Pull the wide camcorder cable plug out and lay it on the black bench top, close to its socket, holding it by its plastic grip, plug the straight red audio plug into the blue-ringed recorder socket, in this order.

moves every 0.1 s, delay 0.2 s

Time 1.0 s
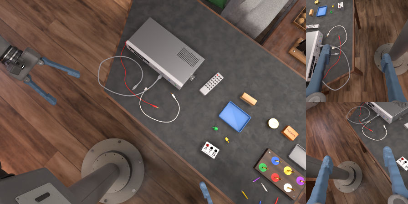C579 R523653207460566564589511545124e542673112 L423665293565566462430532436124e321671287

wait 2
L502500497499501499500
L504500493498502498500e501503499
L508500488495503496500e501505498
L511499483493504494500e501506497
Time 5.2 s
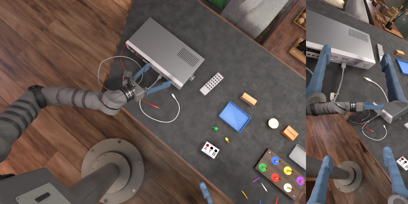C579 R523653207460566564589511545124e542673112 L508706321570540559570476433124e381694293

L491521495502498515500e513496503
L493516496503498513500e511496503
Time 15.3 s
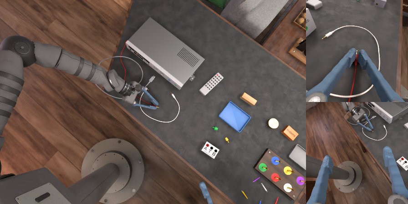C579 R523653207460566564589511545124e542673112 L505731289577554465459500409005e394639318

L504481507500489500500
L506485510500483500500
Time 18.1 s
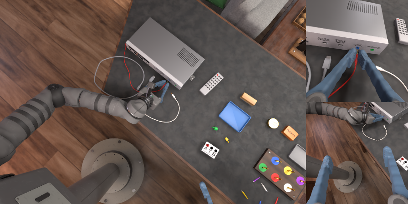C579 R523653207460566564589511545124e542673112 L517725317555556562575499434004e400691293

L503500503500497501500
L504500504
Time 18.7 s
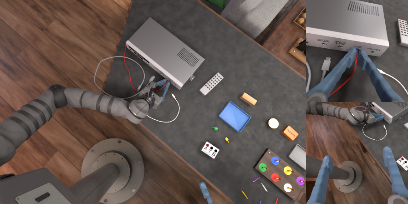C579 R523653207460566564589511545124e542673112 L518725318553556564577500436004e402691292

L504500504
L504500505
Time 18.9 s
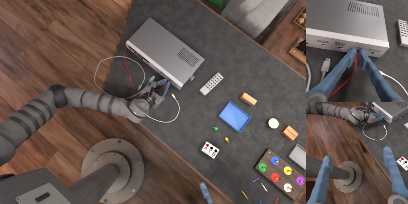C579 R523653207460566564589511545124e542673112 L519725319553556564577500436004e402691292

L504500505
hold
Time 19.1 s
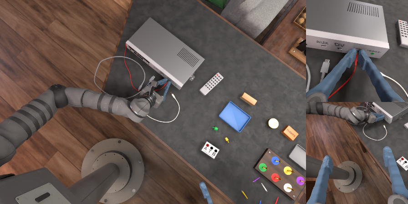C579 R523653207460566564589511545124e542673112 L519725319553556564577500436004e403690292

hold
hold
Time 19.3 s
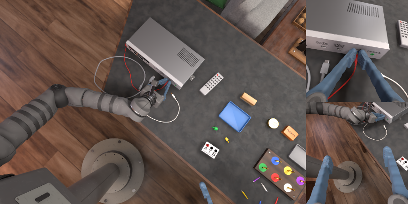C579 R523653207460566564589511545124e542673112 L520725320553556564577500436004e403690293

hold
L501500502500500500511
hold
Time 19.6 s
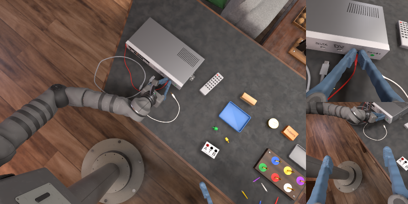C579 R523653207460566564589511545124e542673112 L520725320553556564577500436004e403690293

hold
L501500501
hold
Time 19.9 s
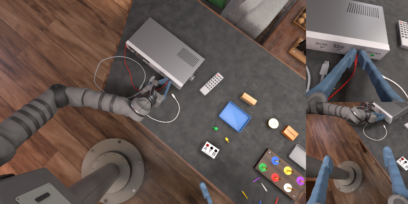C579 R523653207460566564589511545124e542673112 L520725320553556564577500436015e403690293

hold
L500501500
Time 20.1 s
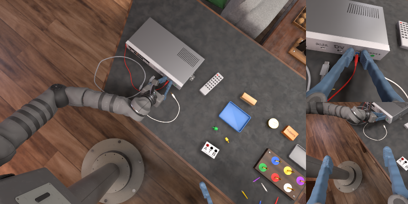C579 R523653207460566564589511545124e542673112 L520725320553556564577500436017e403690293

L499501499
L498502497501501499500
L497503496
L496503496
L496503496501501499500
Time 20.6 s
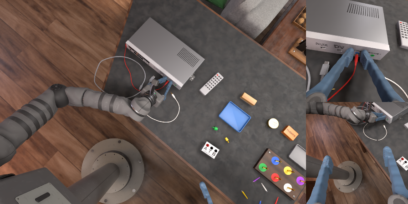C579 R523653207460566564589511545124e542673112 L520725320553556564577500436017e403690293

hold
hold
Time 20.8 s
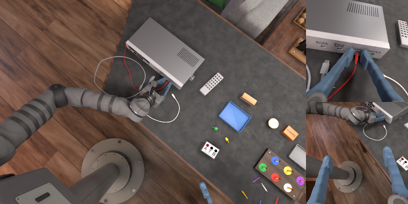C579 R523653207460566564589511545124e542673112 L519726319554555564576500436017e402691293

hold
hold
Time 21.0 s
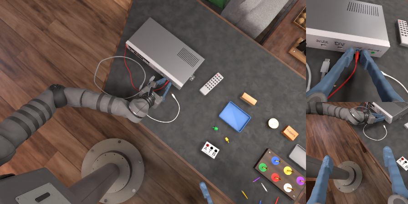C579 R523653207460566564589511545124e542673112 L519726319554555564576500435017e401691292

L499500500500500500483
hold
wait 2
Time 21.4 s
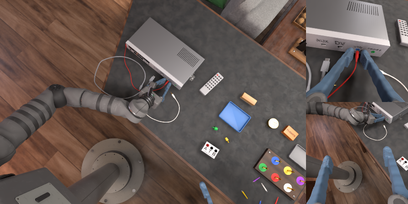C579 R523653207460566564589511545124e542673112 L519726318555554564576500435017e401691293

hold
hold
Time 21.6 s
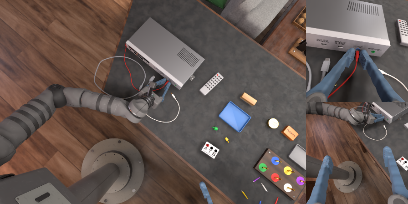C579 R523653207460566564589511545124e542673112 L519726318555554564576500435006e401691293

L501500501
L502499503499501501500
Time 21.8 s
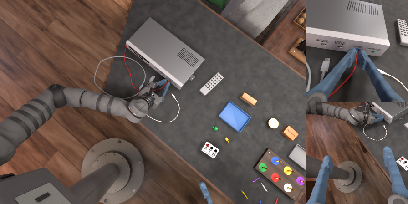C579 R523653207460566564589511545124e542673112 L519726318555554564576500435004e401691293

L503499505
L505499506
L506499508
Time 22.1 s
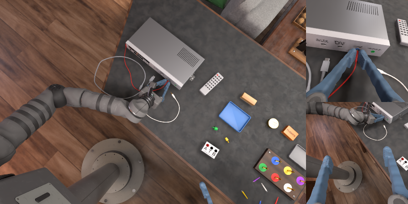C579 R522653207460566564589511545124e542673112 L519726318555556563575500434004e401690293

L506499509
L506499509
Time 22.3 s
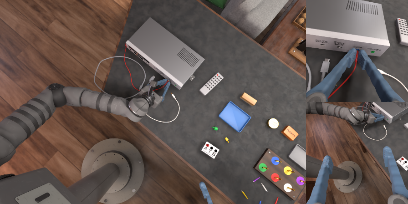C579 R522653207460566564589510545124e542673112 L519726319555556562575500434004e401690293

hold
hold
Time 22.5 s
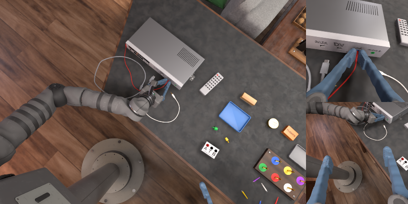C579 R523653207460566564589510545124e542673112 L520726320555556562575500434004e402690293

hold
L501499503
L499499500
L498499500
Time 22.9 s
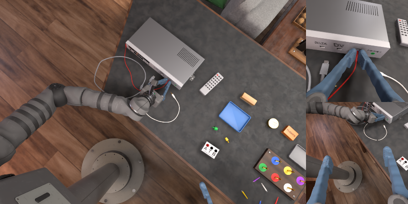C579 R523653207460566564589510545124e542673112 L520726320555556562575500434004e402690293

hold
hold
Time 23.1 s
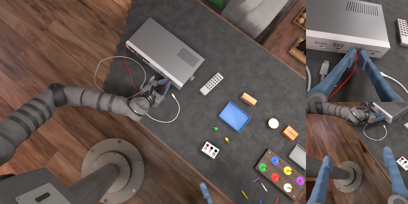C579 R523653207460566564589511545124e542673112 L520726320555556562575500434004e402690293

hold
L499500500500500501528
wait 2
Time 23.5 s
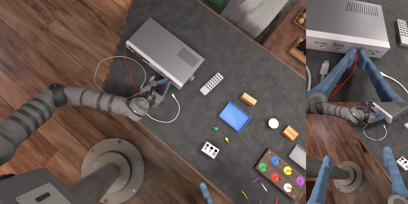C579 R523653207460566564589511545124e542673112 L520726319555556563575500434004e402690293

hold
hold
L500500499
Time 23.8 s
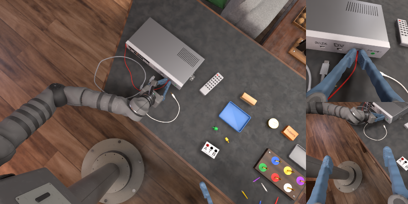C579 R523653207460566564589511545124e542673112 L519726320554556563575500434010e402690293

L500499499
L498492497
